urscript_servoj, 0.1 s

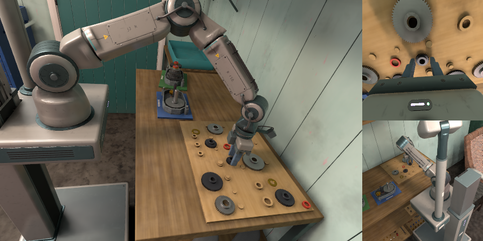R joints -12 61 -39 86 46 50 -30, 632 -122 815, 0 0 -100, -23 -97 0, 39. Torso joints 536. Base. Camera 262 -574 1341, 24 77 -59, 97 -19 15
servoj([-0.2168, 1.0683, -0.6831, 1.4964, 0.8056, 0.8742, -0.5176])
rq_move(164)
set_torso([0.536])
set_base([0.000, 0.000, 0.0000])

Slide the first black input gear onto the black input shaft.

servoj([-0.2161, 1.0714, -0.6793, 1.4964, 0.8078, 0.8697, -0.5187])
set_base([0.000, 0.000, -0.0002])
